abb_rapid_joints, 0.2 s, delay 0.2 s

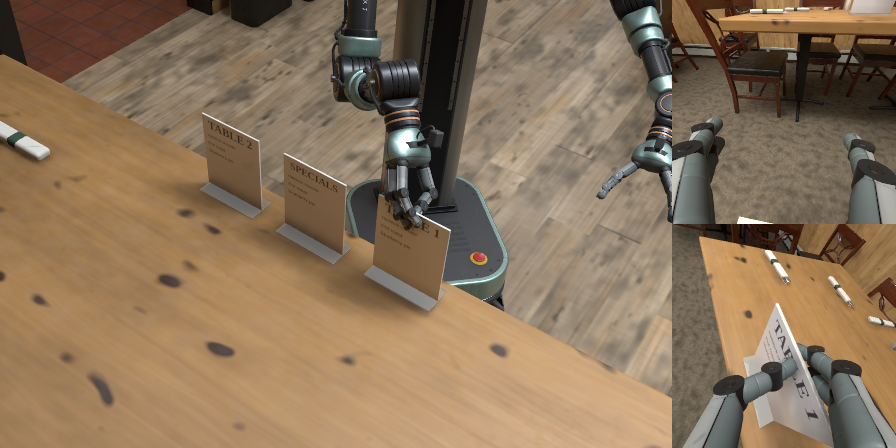R joints 22 6 107 8 -78 60, 662 -250 941, 77 4 -64, 36 -85 38, 0, tips 0 5 137, 12 16 149, -12 16 149. L joints -23 36 95 102 -31 6, 451 308 713, 71 -53 -47, -61 -79 -5, 126, tips 0 75 145, 12 -74 147, -12 -74 147. Torso joints 650. Camera 1600 -573 1858, -71 14 -69, 17 99 3
T_ROB_R: MoveAbsJ [21.8,6.4,106.6,8.4,-77.8,59.6], vmax, fine, tool0;
T_ROB_R: g_MoveTo 0.0;
T_ROB_R: Set_thumb [0.0,4.7,136.6];
T_ROB_R: Set_index [11.5,16.0,149.5];
T_ROB_R: Set_middle [-11.5,15.6,149.2];
T_ROB_L: MoveAbsJ [-23.4,36.0,95.3,102.1,-31.4,5.9], vmax, fine, tool0;
T_ROB_L: g_MoveTo 126.1;
T_ROB_L: Set_thumb [0.0,75.2,145.4];
T_ROB_L: Set_index [11.5,-74.1,146.5];
T_ROB_L: Set_middle [-11.5,-74.1,146.5];
Set_torso [650.0];

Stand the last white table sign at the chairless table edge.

T_ROB_R: MoveAbsJ [21.3,6.4,105.5,8.5,-76.2,59.3], vmax, fine, tool0;
T_ROB_R: Set_thumb [0.0,16.2,128.6];
T_ROB_R: Set_index [11.5,4.2,145.4];
T_ROB_R: Set_middle [-11.5,2.8,144.8];
T_ROB_L: MoveAbsJ [-23.4,36.0,95.3,102.1,-31.4,5.8], vmax, fine, tool0;
